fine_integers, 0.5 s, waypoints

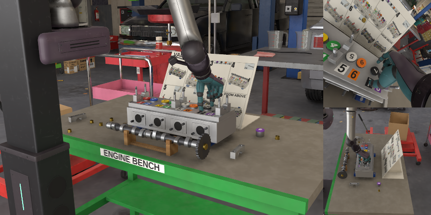R 460 -244 127, 0 0 -100, 100 -1 0, 42, tips 15 8 124, 16 85 125, 6 44 70, -10 40 61, -22 39 55. Base. Camera -714 -904 499, 78 57 -27, 58 -81 -3
45976,-24418,12666,-22260,-22133,-2,4156,1529,828,12428,1566,8541,12549,634,4428,6968,-1014,4028,6132,-2183,3949,5531,0,0,0

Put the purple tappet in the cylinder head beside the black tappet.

46410,-24978,16701,-22258,-22133,-1,4242,1539,744,12423,1463,8560,12546,655,4338,7399,-995,4018,6461,-2132,3869,5960,-13,4,1
